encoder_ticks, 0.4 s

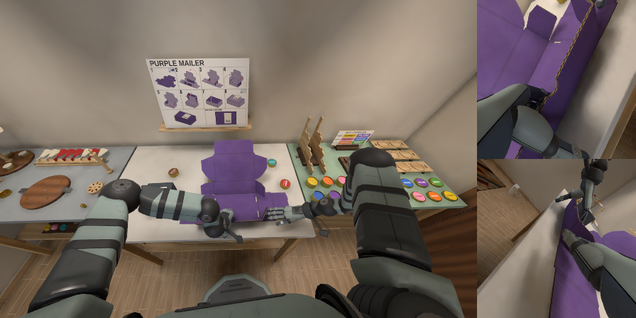R joints 96 26 -19 97 -63 -9 -101, 367 -244 8, 5 17 -98, 23 96 18, 25, tips 47 87 63, 23 121 81, 5 129 86, -14 121 82. L joints 79 15 66 112 57 47 -23, 374 7 21, -12 5 -99, -92 37 13, 80, tips 13 7 104, 18 -86 105, 3 -86 105, -10 -86 102. Torso joints 774. Base. Camera 127 -9 725, 66 -8 -75, -11 -99 0
3143,2343,1832,3153,1337,1940,900,25,47,87,63,23,121,81,5,129,86,-14,121,82,2951,2216,2800,3321,2700,2584,1788,80,13,7,104,18,-86,105,3,-86,105,-10,-86,102,774,0,0,2048

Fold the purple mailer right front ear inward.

3154,2304,1877,3109,1370,1944,979,25,47,87,63,23,120,81,4,129,86,-15,122,81,2944,2215,2798,3297,2688,2552,1765,81,13,7,104,18,-85,105,4,-99,105,-10,-86,102,773,0,0,2048
